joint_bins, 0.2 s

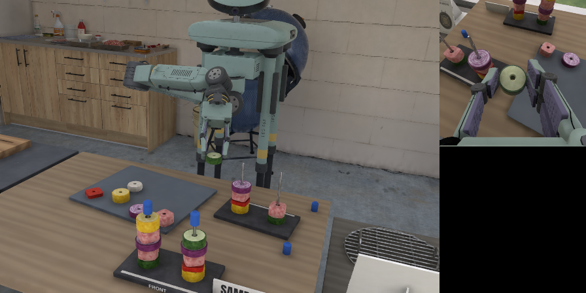R joints 57 105 -71 130 -114 69 67, 742 126 145, 76 23 -61, 29 -96 1, 42. Torso joints 584. Base. Camera 1672 429 526, -89 -28 -35, -31 95 5

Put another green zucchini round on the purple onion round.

107 138 131 106 137 129 124 85 127 128 128 128
